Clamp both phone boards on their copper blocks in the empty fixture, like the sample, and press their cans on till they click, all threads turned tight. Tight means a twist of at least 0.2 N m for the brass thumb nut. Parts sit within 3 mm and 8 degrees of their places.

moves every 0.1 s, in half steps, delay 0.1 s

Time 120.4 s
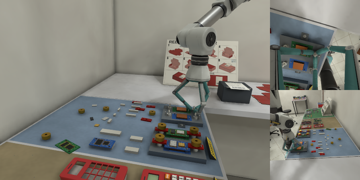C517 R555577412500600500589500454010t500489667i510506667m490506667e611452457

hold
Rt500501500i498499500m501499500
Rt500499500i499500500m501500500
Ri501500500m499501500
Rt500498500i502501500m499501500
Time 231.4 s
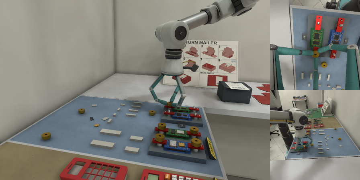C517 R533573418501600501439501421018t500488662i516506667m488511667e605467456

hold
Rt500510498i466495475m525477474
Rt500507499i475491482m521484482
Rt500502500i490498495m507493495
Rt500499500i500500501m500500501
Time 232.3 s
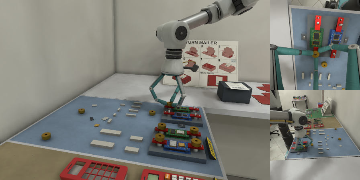C517 R533573418500600500438500422021t500487662i518507668m487512667e605466456

Rt500497501i501501500
R501498496
R501492496
R499484494500498500500t500497501i502502500m497501500
R486468491500490500500t500495503i502503500m495500500
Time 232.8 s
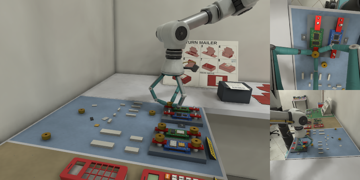C517 R533573418500600500438500422025t500484663i519508668m485513667e605466456

R469456480500478500500t500494503
R436454463500458500500t500496503m497499500
R408462447500440500500
R385474438500426500500t500499501i500501499
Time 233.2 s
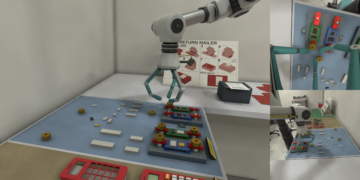C517 R524566413500600500455500411034t500477667i521511668m480512668e600472454

R376486432500418500500
R371492431500416502500
R371496431500414502500
R371496431500414502500
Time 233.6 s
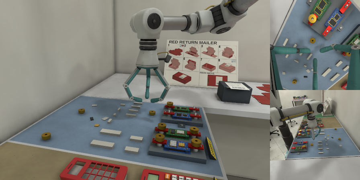C517 R506565404501600499494499400035t500477667i521512667m480512668e585485449

R373496430502414502500
R373496428502414502500
R373496430500414502500
R373498430500414502500
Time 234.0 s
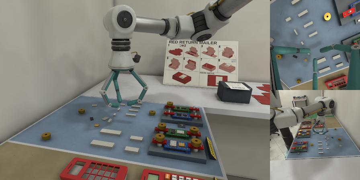C517 R482565391501600500548499412035t500477667i521512667m480512668e558493436

R371498431500414502500
R371498431501414504500
R371496431501414504500
R373496430498414502500
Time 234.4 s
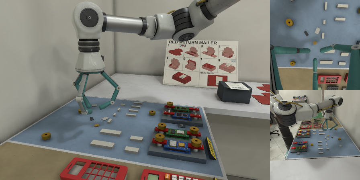C517 R463565381501600500580499440035t500477667i521512667m480512668e542493426

R376498432500416502500
R387510437500424502500
R404524446501434504500
R432540462501452504500
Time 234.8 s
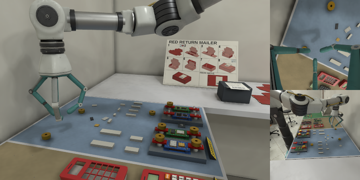C517 R441566370501600500599499487035t500477667i521512667m480512668e521487406

R455546475501468504500
R478542486500482502500
R490528494
R497514497
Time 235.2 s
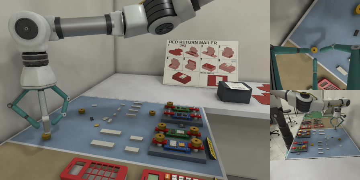C517 R435573366501600500600499501035t500477667i521512667m480512668e517487398

hold
R502500498
R502500498
hold
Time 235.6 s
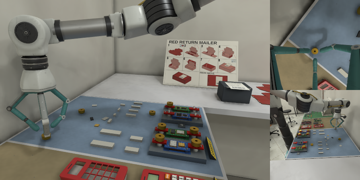C517 R434574367500600500600500502035t500477667i521512667m480512668e517487397

hold
hold
R503498497500498500500
R502498498500492500500
R502500498500482500500
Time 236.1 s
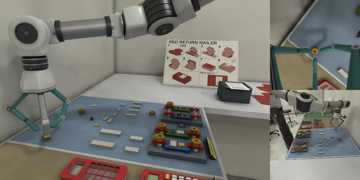C517 R434575367500600500600500502035t500477667i521512667m480512668e517487397

R500502498500472502500
R502506498500468502500
R502508498500466500500
R502514500500474500500
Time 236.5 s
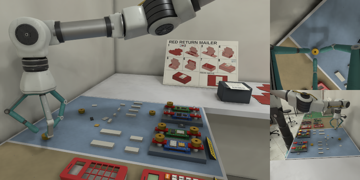C517 R434576367500600500598500520035t500477667i521512667m480512668e517487397

R502518498500482500500
R502520498
R502520498
R502514500
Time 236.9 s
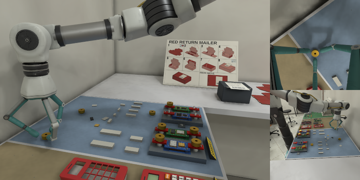C517 R434579367500600500596500527035t500477667i521512667m480512668e517488396

hold
hold
Rt500502500i498499500m502498500
R502498498t500505500i496498500m504497500
hold
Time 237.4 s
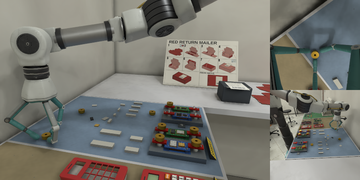C517 R434581367500600500596500527034t500477667i521512667m480512668e517489395

Rt500505500i496498500m504498500
Rt500505500i496498500m504498500
Ri496498500m504498500
Rt500499500i500500501m501500500
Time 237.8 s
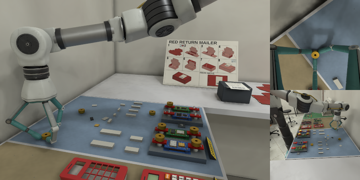C517 R434581367500600500596500527022t500484667i516509667m485509668e517489395

Rt500502498i498498498m503498498
Rt500504497i495496496m506497496
Rt500507496i492495495m508496495
Rt500506497i493496496m507496496
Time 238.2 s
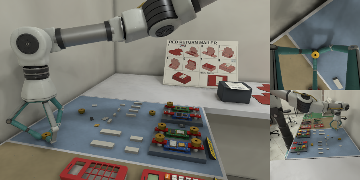C517 R434581367500600500596500527020t500485666i515508667m486508667e517489395

R503494497m506496497
R503490497t500505498
R502484498i493496497
R502480498
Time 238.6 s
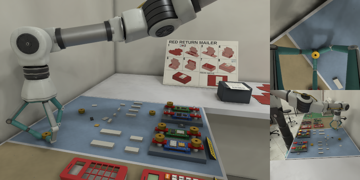C517 R434580367500600500596500527019t500485666i515508666m486508666e517489395

R502476498
R503472497
R502472498
R502476498
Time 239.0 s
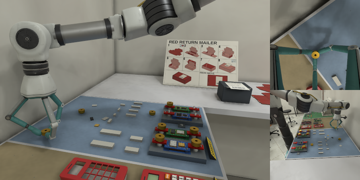C517 R434577367500600500596500527019t500485666i515508667m486508666e517487397

R502484498
hold
hold
hold
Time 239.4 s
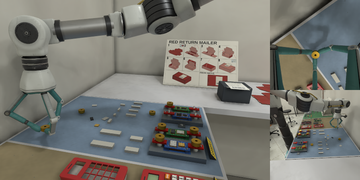C517 R434574367500600500596500527019t500485666i515508667m486508666e517487398

R511494502500492500500
R524490507500484500500
R555482518500464500500
R585474530500444500500
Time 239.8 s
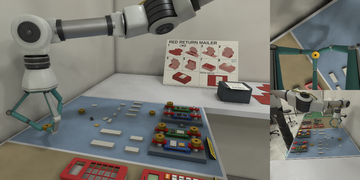C517 R436574367500600500595500532019t500485666i515508667m486508666e518487399

R609470539500426500500
R625468543500416500500
R629474544500412500500
R632480546500412498500
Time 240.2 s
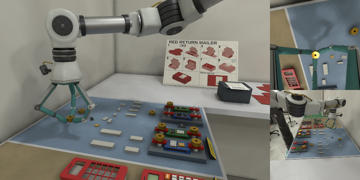C517 R455569375499600500569501572019t500485666i515508667m486508666e533487421

R632490546500412498500
R629492544500412498500
R629496544500412498500
R629496544500412498500
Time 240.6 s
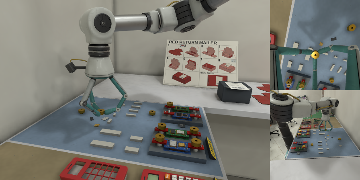C517 R477568383499600500525500597019t500485666i515508667m486508666e548483436

R631498544500412498500i492496496m506497498
R629498544500410498500
R629500544500410498500
R629500544500410498500
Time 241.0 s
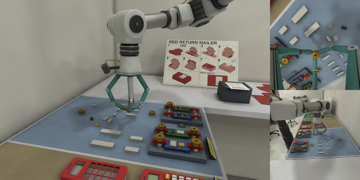C517 R496568390499600500481500598019t500485666i514509666m486508667e561479445

R629500544500412500500
R630500546500412500500
R630500546500412500500
R627498545502412500500
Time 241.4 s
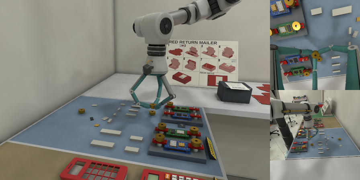C517 R519568399499600499431500572019t500485666i514509666m486508667e584469455

R627500543502412498500
R622500542500414498500
R618502541500418498500t500504498i493495496m507497496
R609500537500426500500
